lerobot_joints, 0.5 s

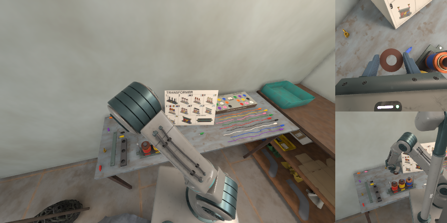R joints -68 40 -19 115 -43 28 121, 438 314 138, 46 -23 -85, -46 -89 -1, 54. Torso joints 602. Base. Head 6 49. Camera 1 158 810, 66 7 -75, 10 -99 0
{"j1.pos": -68.4, "j2.pos": 40.2, "j3.pos": -19.0, "j4.pos": 115.0, "j5.pos": -43.3, "j6.pos": 27.8, "j7.pos": 120.9, "grip.pos": 49, "t1.pos": 601.5, "forward.pos": 0.0, "left.pos": 0.0, "turn_left.pos": 0.0, "pan.pos": 5.8, "tilt.pos": 48.7}

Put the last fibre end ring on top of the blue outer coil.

{"j1.pos": -70.6, "j2.pos": 30.9, "j3.pos": -21.0, "j4.pos": 128.0, "j5.pos": -36.8, "j6.pos": 34.8, "j7.pos": 134.3, "grip.pos": 44, "t1.pos": 601.8, "forward.pos": -0.1, "left.pos": 0.0, "turn_left.pos": 0.0, "pan.pos": 5.9, "tilt.pos": 48.7}
